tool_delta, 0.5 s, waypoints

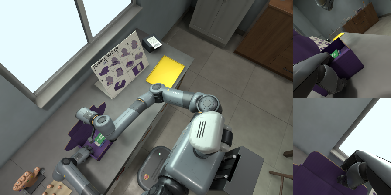R -282 961 332, -28 94 19, -78 -34 52, 0, tips 17 39 124, 24 54 124, 6 54 125, -13 55 122. L -279 1215 185, 14 97 20, -55 24 -80, 3, tips 17 -40 121, 25 -60 124, 6 -60 125, -14 -61 121. Camera 1232, 6 90 44, 100 -6 0

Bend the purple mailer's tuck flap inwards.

R500491500460500501500t503522492i499491497m500494497r500496498 L502503510500501500497t503483493i499513496m500508497r500504499
